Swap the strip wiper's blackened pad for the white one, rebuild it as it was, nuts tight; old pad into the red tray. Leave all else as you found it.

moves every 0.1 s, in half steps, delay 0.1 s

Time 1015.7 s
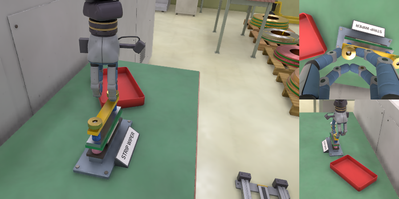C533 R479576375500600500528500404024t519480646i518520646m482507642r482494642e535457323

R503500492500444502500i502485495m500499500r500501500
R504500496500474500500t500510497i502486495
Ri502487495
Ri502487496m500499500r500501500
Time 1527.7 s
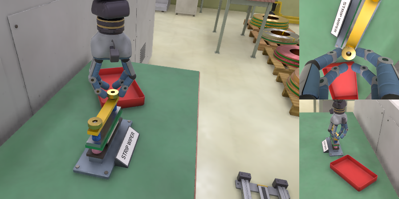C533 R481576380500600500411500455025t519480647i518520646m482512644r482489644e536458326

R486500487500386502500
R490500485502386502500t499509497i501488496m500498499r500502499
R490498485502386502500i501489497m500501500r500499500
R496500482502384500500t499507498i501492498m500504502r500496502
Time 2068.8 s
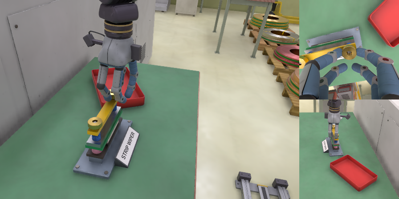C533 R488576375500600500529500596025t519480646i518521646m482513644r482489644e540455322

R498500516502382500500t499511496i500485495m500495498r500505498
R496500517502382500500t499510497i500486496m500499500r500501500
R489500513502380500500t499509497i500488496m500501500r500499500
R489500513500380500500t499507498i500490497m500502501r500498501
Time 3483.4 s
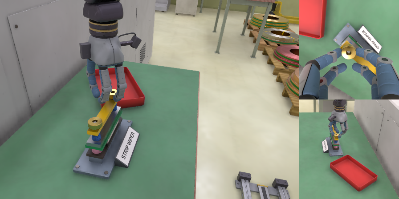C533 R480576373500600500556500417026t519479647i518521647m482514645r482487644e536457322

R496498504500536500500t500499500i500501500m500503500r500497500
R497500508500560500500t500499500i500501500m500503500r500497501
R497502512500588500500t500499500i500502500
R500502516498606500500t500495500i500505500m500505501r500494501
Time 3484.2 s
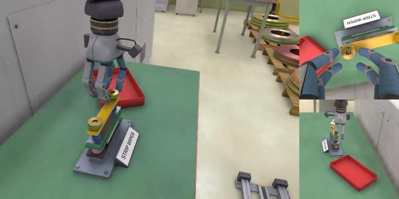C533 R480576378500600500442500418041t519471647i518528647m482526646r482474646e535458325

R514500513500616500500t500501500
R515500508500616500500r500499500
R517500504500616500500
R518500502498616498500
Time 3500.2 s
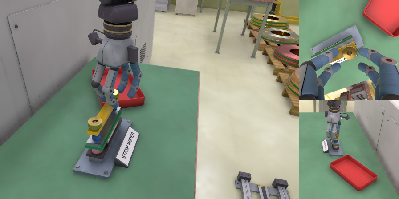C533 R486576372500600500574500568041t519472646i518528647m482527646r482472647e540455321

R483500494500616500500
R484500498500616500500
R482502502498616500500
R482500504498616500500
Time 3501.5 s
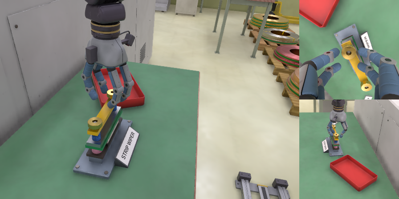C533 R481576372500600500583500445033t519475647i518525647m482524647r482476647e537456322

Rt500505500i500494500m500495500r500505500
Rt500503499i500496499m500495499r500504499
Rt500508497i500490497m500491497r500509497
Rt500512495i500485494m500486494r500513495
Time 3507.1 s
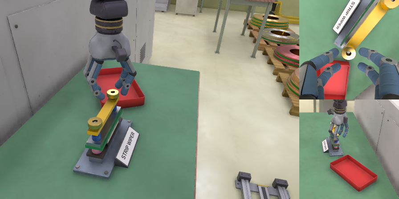C533 R482576380500600500404500471041t519472647i518528647m482527647r482473646e536458326

R516500502498606500500
R516500498498606500500
R515500494500606500500
R513500492500606500500
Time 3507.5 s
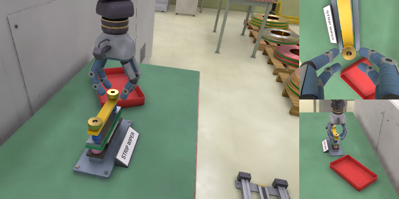C533 R485576380500600500410500543041t519472647i518528647m482528647r482473646e538457325

R513500490500606500500
R509500489498606500500
R508500485498604500500
R505500487500582500500
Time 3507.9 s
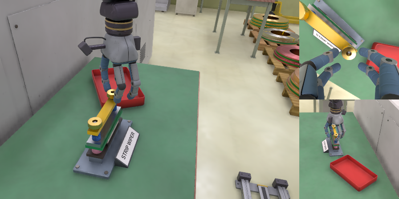C533 R487576377500600500462500593041t519472647i518528647m482528647r482473646e540456324

R503500494500544500500
hold
hold
hold
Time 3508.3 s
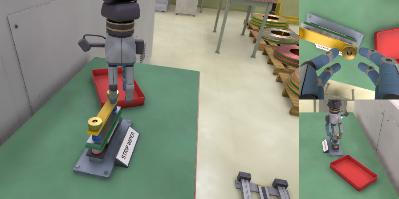C533 R488576377500600500481500598041t519472647i518528647m482528647r482473646e540455323

Rt500504500i500496500m500497500r500503501
Rt500507500i500494500m500495500r500504501
Rt500505500r500504500
Rt500505500i500494500m500495500r500506500
Rt500505500i500494500m500495500r500506500
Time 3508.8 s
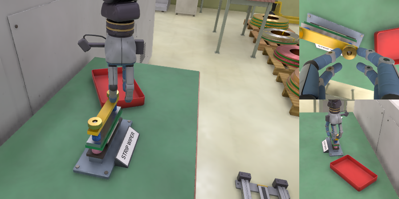C533 R488576377500600500481500598029t519478647i518523647m482523646r482477647e540455323

Ri500499500m500495500r500505500
Rt500503499i500494498m500496499r500504499
Rt500507497i500487495m500491496r500509496
Rt500510496i500482493m500488495r500513494
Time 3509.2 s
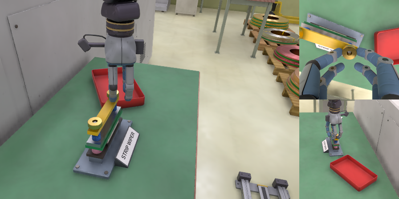C533 R488576377500600500481500598025t519480647i518522647m482517645r482483646e540455323

Rm500489496
R500500500500496500500
R498500502500486500500
R498500504500468500500m500499499r500501500
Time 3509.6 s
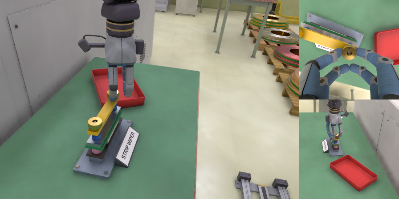C533 R488576377500600500477500597024t519481646i518521646m482507642r482493641e540455323

R497500506500450500500i500484495m500501500r500500501
R495498509500428500500
R493498511502408500500
R491500513502396500500t499508497i500486495r500499500
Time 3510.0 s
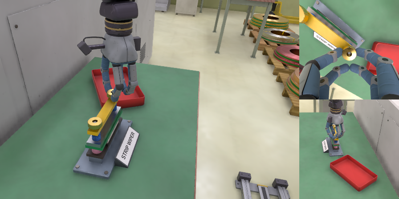C533 R487576379500600500436500577024t520481646i518521647m482508642r482493642e539456324

R487500510502392500500i500486495m500501501
R485500508500390500500i500487495r500498500
R485500506500390500500r500499500
R484500502500392500500t499509496i501486495m500499499r500501499
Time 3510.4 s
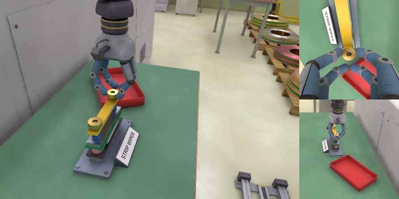C533 R484576380500600500401500512024t520480646i518520646m482509643r482491642e537458326

R484498500502392502500t499510496i501485495m500497499r500502499
R484498500502390502500i501485495
R483500496502390502500i501486495
R485500492502390500500i501486495
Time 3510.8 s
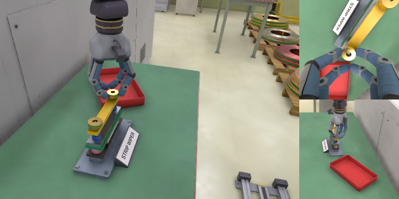C533 R481576379500600500420500440024t520480646i518520646m482507642r482492642e536458325

R487500489502392500500
R492500485500392500500
R492498485500392502500
R496500482500390500500t499511496i501486496
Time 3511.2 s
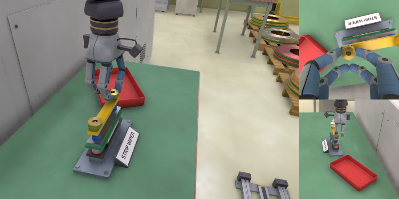C533 R479576377500600500482500402024t520480646i518520646m482507642r482492642e535458324

R498500484502390502500i501486495
R498500486500400502500i501487496
R505500487500420500500i501486496
R503500492500446500500i502486495
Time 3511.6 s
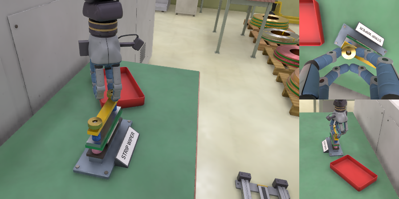C533 R479576374500600500548500412024t519480646i518520646m482507642r482492642e536457323

R501500494500474500500i502485495
R502500498500492500500t499512496i502486495
R500500500i502486496
Ri502486496
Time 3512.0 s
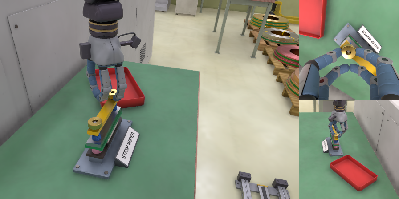C533 R480576373500600500558500419024t519480646i518520646m482507642r482492642e536457322

R500500500500504500500t500506498i501493498
R500500500500508500500t500499500i500499500m500499500r500501500
R498500502500520500500i500500499m500501500r500499500
R496500504500534500500t500499500i500501500
R497500508500560500500m500502500r500498500
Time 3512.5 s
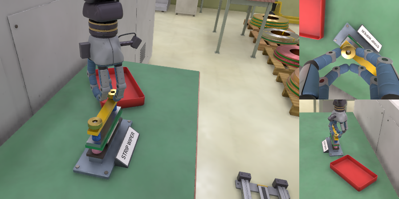C533 R479576373500600500552500415027t519478646i518520646m482507642r482492642e536457322

R498500514500588500500t500499500i500501500m500502500r500498500
R500500518498608500500t500496500i500505500m500506501r500494501
R500500518498614500500t500493500i500507500m500515503r500486503
R504500516498616500500t500495500m500516504r500485504
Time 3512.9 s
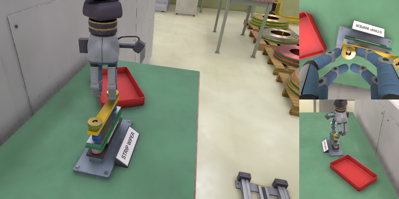C533 R479576376500600500489500401032t519475647i518523646m482511643r482488642e535458324

R508502515500616498500i500503500m500513503r500487503
R512500515500616498500t499501500m500508502r500492502
R514500513500616500500
R515500508500616500500
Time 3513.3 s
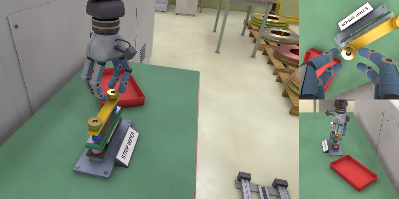C533 R480576379500600500427500432040t519471647i518528646m482525646r482475646e535458325

R517502504498616500500
R516500500498616500500m500501500
R518500498500616500500r500499500
R518500496500616500500
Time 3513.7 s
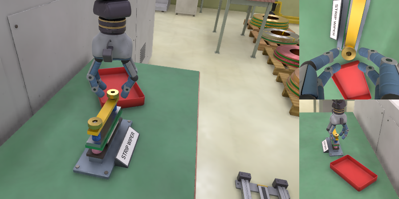C533 R484576380500600500400500506040t518472647i518528646m482527647r482473646e537458326

R515500492498616500500
R513500488498616500500
R511500487500616500500
R508500483500616498500
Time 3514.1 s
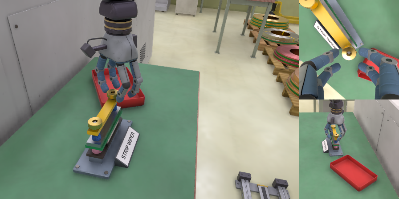C533 R487576378500600500444500583040t518472647i518528646m482528647r482472646e540456324

R504500481498616500500
R500500482498616500500
R498500484498616500500
R492502485500616498500
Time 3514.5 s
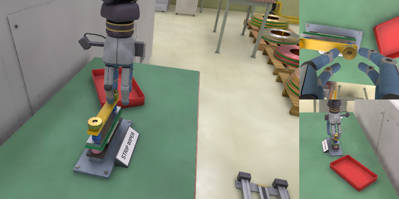C533 R488576375500600500522500598040t518472647i518528646m482528647r482472646e540455322

R490500485500616500500
R486500487500616500500
R485500490498616500500
R483502494498616500500
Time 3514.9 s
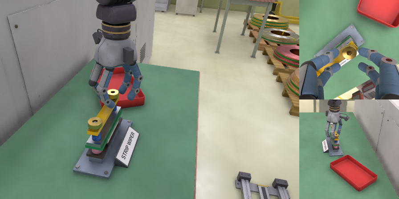C533 R485576372500600500586500551040t518472647i518528646m482528647r482472646e539455321

R483500496498616500500
R482500500500616500500
R482500504500616500500
R488500503500590500500
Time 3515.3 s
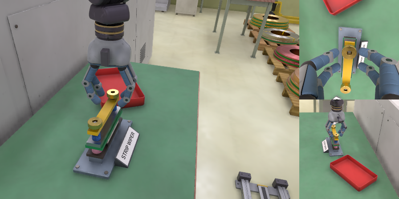C533 R482576371500600500596500473040t518472647i518528646m482528647r482472646e537456321

R494500503498548500500
hold
hold
hold
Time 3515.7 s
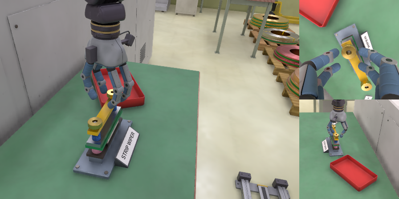C533 R481576372500600500583500445040t518472647i518528646m482528647r482472646e537456322

Rt500503500i500497500m500497500r500503500
Rt500505500i500495500m500495500r500506500
Rr500509500
Rt500505500i500495500m500495500r500504500
Rt500505500i500495500m500495500r500504500
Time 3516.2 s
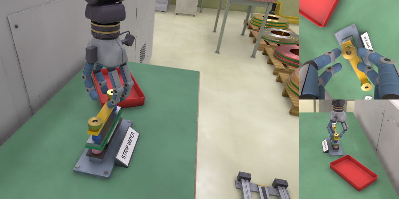C533 R481576372500600500583500445031t518477647i518524646m482524647r482478646e537456322

Rt500505500i500495500m500495500r500503500
Rt500503499i500496499m500496499r500504499
Rt500507497i500490496m500492497r500509497
Rt500511496i500484494m500487495r500514495
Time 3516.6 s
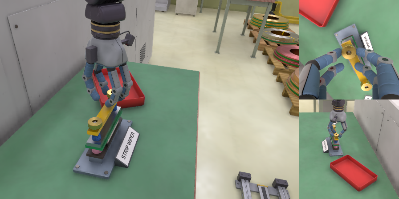C533 R481576372500600500583500445026t518479647i518521647m482519646r482481646e537456322

Rt500511496m500488495
R500500500500496500500t500513496i500483495m500490497r500510497
R502500500500486500500i500483494
R504500498500470500500m500497499
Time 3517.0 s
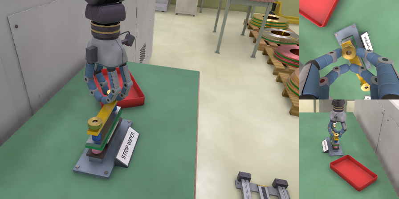C533 R481577372500600500585500447024t518480646i518520646m482507642r482494642e537456322

R508498497502450500500t500511496i500484494m500498499r500502499
R512500497502426500500t500509497i500487496m500501500r500499500
R516500498500402500500t500507498i500489497m500503501r500497501
R518500500500388500500i500490497m500503501r500497501
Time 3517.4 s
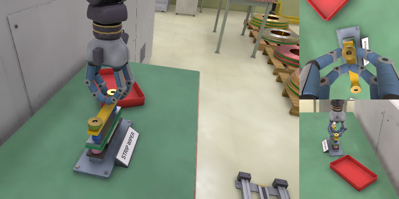C533 R483577371500600500599500484025t519480647i518521646m482508642r482493642e538455321

R518500502502382500500t499506498i500491498m500504502r500496502
R515498506502380500500
R514498513500380500500t499507498i500491497m500502501
R510500515500382500500i500489497m500499500r500501500
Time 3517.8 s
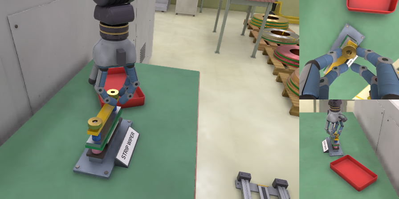C533 R486576372500600500579500562025t518480647i518521647m482511644r482490644e540455321

R510500515500382502500t500506498m500500499r500501500
R508500515502382500500i501490497r500500499
R502500518502380500500t500503499i501494498m500504501r500496501
R496500519502380500500i501493498
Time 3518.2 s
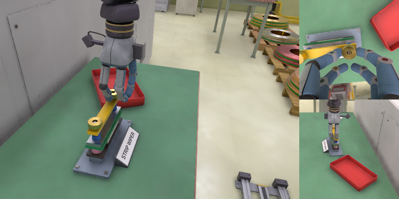C533 R488576375500600500519500598025t519480647i518521647m482511643r482490644e540455322

R496500517500382500500t500505498i501492497m500502501r500498501
R492500515500382500500
R489500513500382500500i501492498m500499500r500501500
R487500512500380500500i501492498
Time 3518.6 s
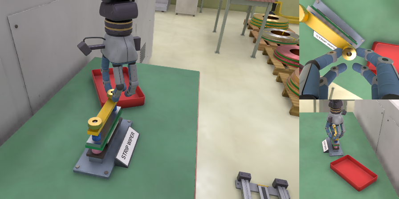C533 R487576379500600500432500574025t519480646i518521646m482514645r482487645e539457325

R485498508502380500500i501491498m500499500
R483498506502382502500t499507498i501490497m500497499r500503499
R482500500500382502500t499506498i501491497m500499499r500501499
R482500498500382500500i501491497m500499499r500501499
